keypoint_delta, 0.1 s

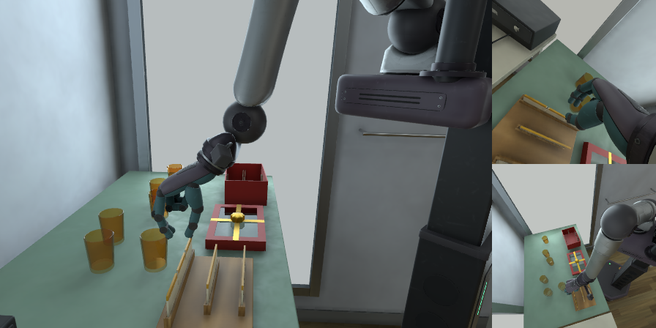R -117 282 520, -1 100 -1, -100 -1 4, 20, tips 15 30 125, 24 64 125, 6 64 125, -10 40 66, -22 39 60. Base. Camera 1210, 1 28 96, 100 -3 0

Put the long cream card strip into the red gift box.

R502515484507499504498500501t500500500i500500500m500500500r500500500l500500500
